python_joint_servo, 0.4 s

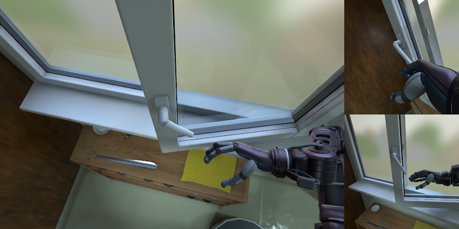R joints 1 85 51 132 76 -68 105, 409 -285 1518, 67 63 -39, 72 -67 17, 51, tips 13 11 105, 18 72 106, 3 76 105, -10 79 102, -23 78 90. Torso joints 874. Camera 471 -182 2023, 13 -39 -91, -97 -23 -4
arm.servo_j([0.013, 1.487, 0.895, 2.304, 1.324, -1.187, 1.838])
arm.gripper.move(0.051)
arm.move_thumb(0.013, 0.011, 0.105)
arm.move_index(0.018, 0.072, 0.106)
arm.move_middle(0.003, 0.076, 0.105)
arm.move_ring(-0.010, 0.079, 0.102)
arm.move_little(-0.023, 0.078, 0.090)
torso.move(0.874)

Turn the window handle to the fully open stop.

arm.servo_j([0.015, 1.674, 0.877, 2.346, 1.104, -1.374, 2.230])
arm.gripper.move(0.064)
arm.move_thumb(0.013, 0.001, 0.104)
arm.move_index(0.018, 0.078, 0.105)
arm.move_middle(0.003, 0.078, 0.105)
arm.move_ring(-0.011, 0.078, 0.102)
arm.move_little(-0.024, 0.080, 0.090)
